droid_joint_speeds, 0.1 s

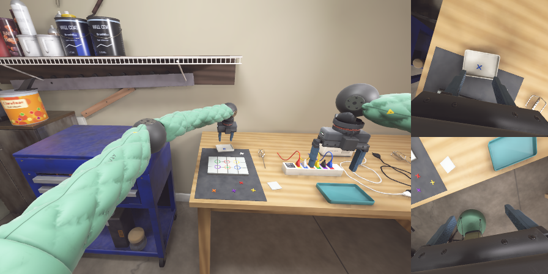R joints 103 60 -90 117 -79 98 -123, 674 -304 236, 0 0 -100, 0 -100 0, 110. L joints 92 9 -97 43 83 -76 49, 1116 64 88, 27 7 -96, 24 -97 0, 60. Torso joints 561. Camera 156 13 550, 89 16 -42, 18 -98 0

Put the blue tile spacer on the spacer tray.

[0.01, -0.01, 0.01, -0.01, 0.01, 0.01, -0.01, 0.00, 0.11, 0.06, -0.07, 0.15, 0.09, -0.05, 0.07, 0.45, -0.013]
